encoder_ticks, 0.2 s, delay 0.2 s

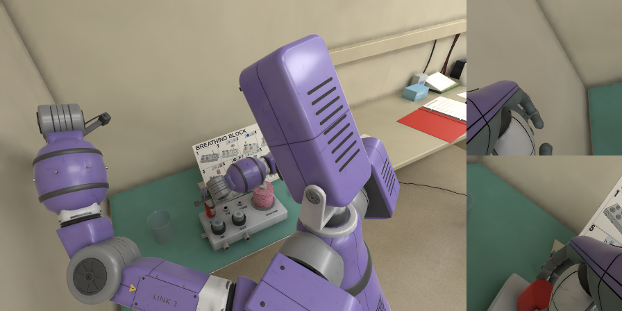R joints 68 37 -77 106 28 -94 95, 481 -145 103, 0 0 -100, 86 -50 0, 35, tips 15 21 124, 24 71 125, 6 71 125, -10 43 56. L joints 105 24 -46 66 51 -101 26, 598 176 485, 0 0 -100, -100 1 0, 12, tips 17 -28 106, 17 -66 108, 6 -43 74, -10 -41 66. Torso joints 530. Base. Camera -41 357 910, 48 -63 -61, -82 -56 -7
2823,2472,1169,3256,2363,981,3130,35,15,21,124,24,71,125,6,71,125,-10,43,56,3238,2320,1521,2799,2631,900,2349,12,17,-28,106,17,-66,108,6,-43,74,-10,-41,66,530,0,0,2048

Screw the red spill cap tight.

2825,2438,1175,3225,2368,916,3201,40,16,19,124,24,74,125,6,74,125,-10,43,56,3237,2320,1521,2798,2631,901,2349,12,17,-27,106,18,-66,108,6,-43,74,-10,-40,65,530,0,0,2048
